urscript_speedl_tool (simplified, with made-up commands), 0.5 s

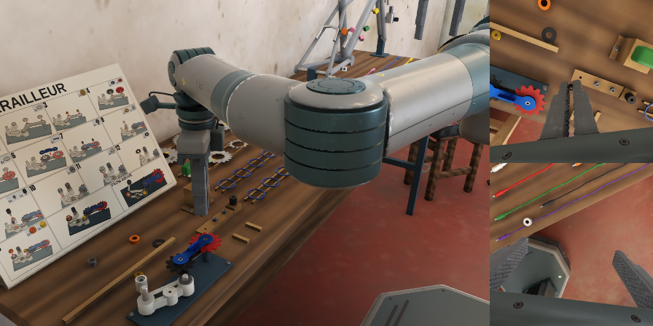R 606 314 1490, 0 100 0, 93 0 37, 128. L -81 472 731, 0 100 0, 8 0 100, 7. Base. Camera 1323, 0 46 89, 100 0 0

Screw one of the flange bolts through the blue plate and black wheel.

right: speedl(in_tool([0.000, 0.000, 0.000, 0.00, 0.00, 0.00]), a=5)
right: rq_move(0)
left: speedl(in_tool([0.035, -0.116, -0.038, 0.00, -0.01, -1.91]), a=5)
left: rq_move(255)
set_base([0.000, 0.000, 0.000])
